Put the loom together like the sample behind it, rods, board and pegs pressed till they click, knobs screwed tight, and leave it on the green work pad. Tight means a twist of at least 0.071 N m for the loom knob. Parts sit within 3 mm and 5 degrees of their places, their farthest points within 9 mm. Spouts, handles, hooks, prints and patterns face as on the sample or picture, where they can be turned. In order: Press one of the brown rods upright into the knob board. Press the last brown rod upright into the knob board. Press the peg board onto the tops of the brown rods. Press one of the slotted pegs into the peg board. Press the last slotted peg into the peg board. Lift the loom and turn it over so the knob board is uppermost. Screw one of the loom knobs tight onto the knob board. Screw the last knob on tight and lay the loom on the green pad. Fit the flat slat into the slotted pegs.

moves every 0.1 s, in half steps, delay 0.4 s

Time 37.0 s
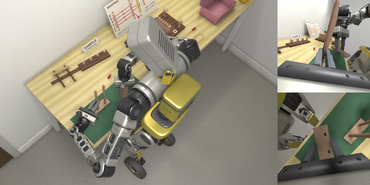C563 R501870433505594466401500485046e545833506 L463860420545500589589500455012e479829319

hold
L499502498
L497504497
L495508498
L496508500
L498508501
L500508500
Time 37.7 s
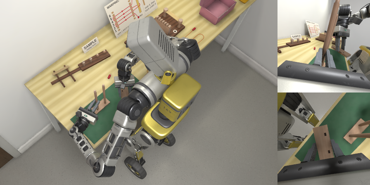C563 R501870433505594466401500485046e545833506 L463861420545500589589500455012e479829320

L500506500
hold
hold
hold
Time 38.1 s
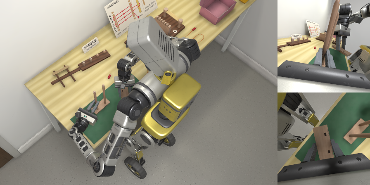C563 R501870433505594466401500485046e545833506 L462862419545500589589500455012e479831321

L500506500
L500512500498500501500
L500516500496500501500
L500522500494500502500
L500528500493500503500
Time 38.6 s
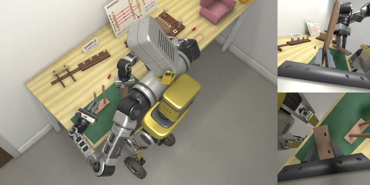C563 R501870433505594466401500485046e545833506 L462863419545500589589500455012e479831321

L500534500491500504500
L499540498489498504500
L499546498
L498548501487498505500
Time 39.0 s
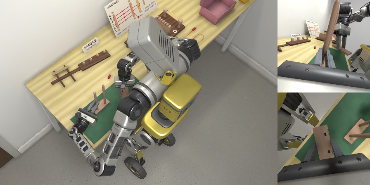C563 R502870433505594466401499485046e545833506 L462863419546500589589500454012e479831321

L497546499487498505500
L497546499485496506500
L497546499
L497542499
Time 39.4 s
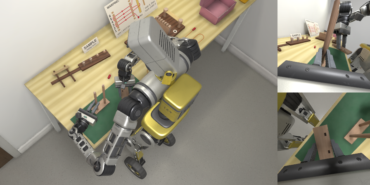C563 R502870433505594466401499485046e545833506 L462865419546500589589500454013e479832322

hold
L497534497489498504500
hold
R496498501 L497532497
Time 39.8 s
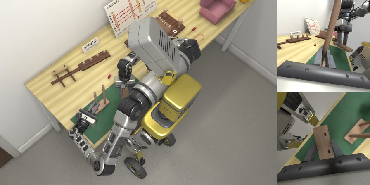C563 R502870433505594466401499485046e545833506 L463868420546503589589501454013e478833323

R491486510 L497524497494498500500
R484472521499502498500 L497516497497498499500
R478458532499510498500 L497506497501498497500
R470446539500522500500 L497500497503498497519
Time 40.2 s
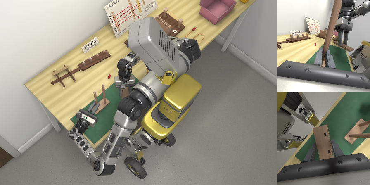C563 R502870433505594466401499485046e545833506 L463868420546503589589501454012e478833323

R464432546502534499500 L497498499503498497500
R458420552502542499500 L500498500
R449414551500548500500
R440412546500552500500
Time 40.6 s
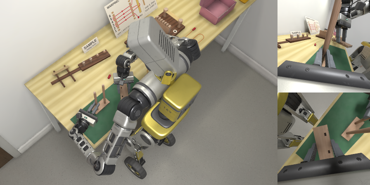C563 R499865437504594466401500488046e544830508 L462868420546502589589500454012e479833323

R429412527500552500500
R419416507500552500500e445454478 L499500496
R419430488500548500500 L491502482499502496500
R422444474501544502500 L484502470493504488500
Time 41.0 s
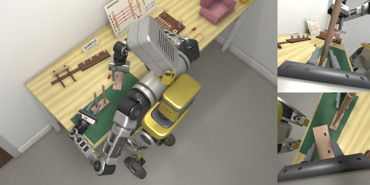C563 R490849448494594466402500518046e542822512 L462868419546500589589500454031e479834323

R432458472501536502500 L486500469480508463500
R446468476501526502500 L490500474466514438500
R465486486500516500500 L490498480455516427500
R482502492 L489496487451516427500
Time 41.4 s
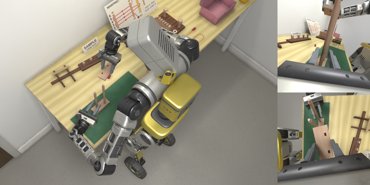C563 R474831450483594471415501553046e531812508 L462868418546500589589499454031e479833323

R494508496 L486494492449516427500
R497506499501500502500 L485494495447516428540
L484492497446516431540
L485492499442516432540
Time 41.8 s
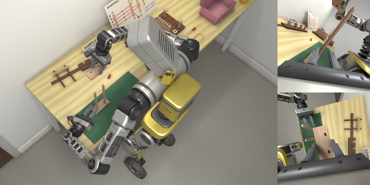C563 R462824445477594476428500569046e522805501 L459868412554500584576455452031e472828323

L484492502441516435539
L484492502439516435500
L486492503436518439500
L486492503435518441500
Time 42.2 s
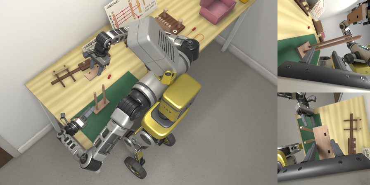C563 R461825445476594476428500570046e522805501 L456866411564500577534410472071e463825327

L484492502433516442500
L484490502430516445500
L484490502429516448500
L485492501427516448500
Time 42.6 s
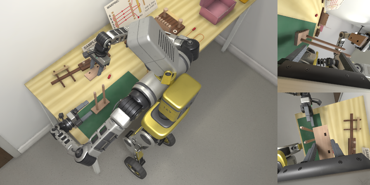C563 R461825445476594476428500570046e522805501 L452864411573500568486402515110e457825333

L485492501426516451500
L484490504427516455500
L481490505442514464500
L480490503459510477500
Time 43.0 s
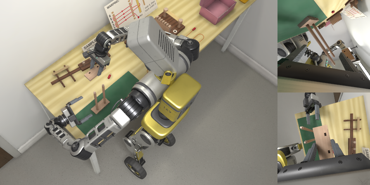C563 R461825445476594476428500570046e522805501 L449862411581501558456435562110e452824340

L488494502477504490500
L496498501492502497500
L500500500
hold
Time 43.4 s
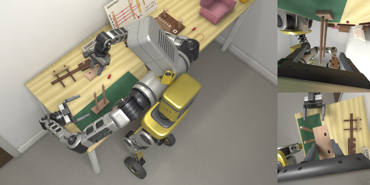C563 R461825445476594476428500570046e522805501 L445860412587500549452489587110e448825348

R501500497
R502500489
R506500476
R508502465
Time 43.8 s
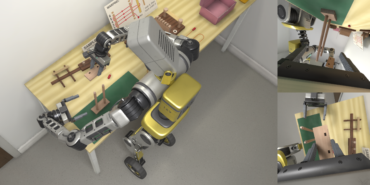C563 R461825445476594476428500570046e522805501 L444859412589500546454500589110e446825350

R511504455
R511504449500498500500
R512504446
R511506451498498501500e485484482
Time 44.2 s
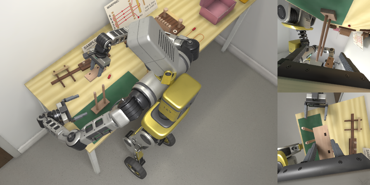C563 R461825442476594476428500570046e521806500 L444859412589500546454500589110e446825350

R510506458e489484489
R506506470
R504506477
R504508488
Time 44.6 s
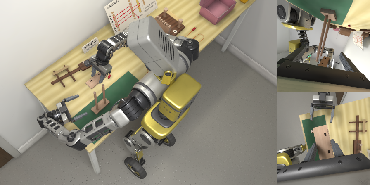C563 R464826432476594476428500569046e518806495 L444859412589500546454500589110e446825350

R501508497
R500508500
R498506501
hold
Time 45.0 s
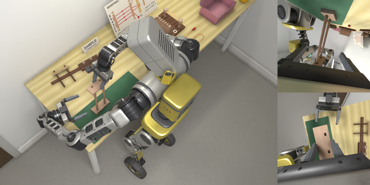C563 R465827425476594475427500569046e517804493 L444859412589500546454500589110e446825350

hold
hold
R501502502
R503506501
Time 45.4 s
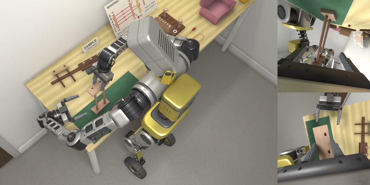C563 R465829424476594475427500569046e517805493 L444859412589500546454500589110e446825350

R502508499
R500508500
R500508500
R500508500
hold
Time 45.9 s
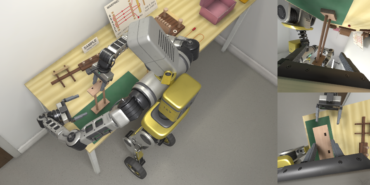C563 R466830424476594475427500569046e517805493 L444859412589500546454500589110e446825350

hold
hold
R500504500502500499500
R500510500
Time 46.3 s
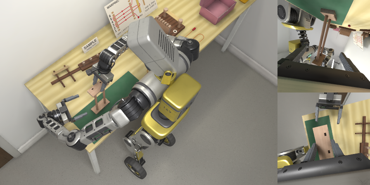C563 R466832424476594475427500569046e517806493 L444859412589500546454500589110e446825350

R500514500
R500518500501500497500
R500520500
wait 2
R500524500
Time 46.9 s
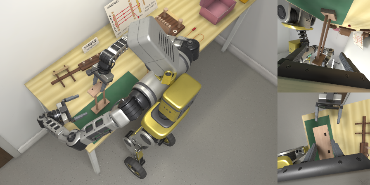C563 R466832424476594475427500569046e517806493 L444859412589500546454500589110e446824350

R501528502
R501530502
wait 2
R502532499
R502534499
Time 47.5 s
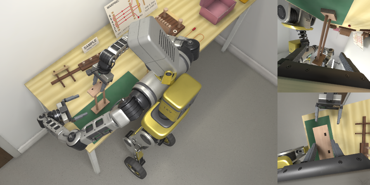C563 R465832424476594475427500569046e517806493 L444859412589500546454500589110e446825350

R503536501
R501540502504500494500
hold
hold
R502530499502500495500
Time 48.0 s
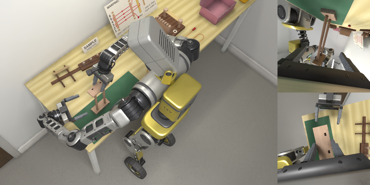C563 R465832424476594475427499569046e518806493 L444859412589500546454500589110e446825350

R502520499
R502510499
R502500499501498497500
R502490499501496497500
R504480499501490497500
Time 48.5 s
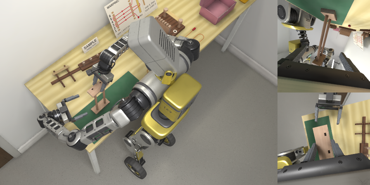C563 R465832424475594475427499569046e518806493 L444859412589500546454500589110e446825350

R507478502500472500500
R515486507500454500500
R521494511500446500500
R523496510500444500500e507510508
